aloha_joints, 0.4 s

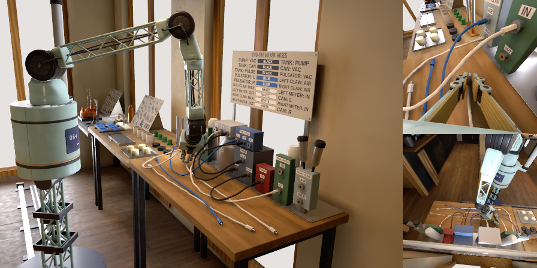R joints -8 69 107 -106 -46 18, 634 321 44, -25 66 -71, 97 19 -16, 14. Torso joints 335. Base. Camera 947 -1480 639, -12 96 -24, 99 13 2
[-0.140, 1.210, 1.875, -1.843, -0.799, 0.308, 0.08, 0.335, 0.000, 0.000, 0.000]

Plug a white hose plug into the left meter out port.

[-0.121, 1.224, 1.878, -1.776, -0.853, 0.525, 0.00, 0.335, 0.000, 0.000, 0.000]
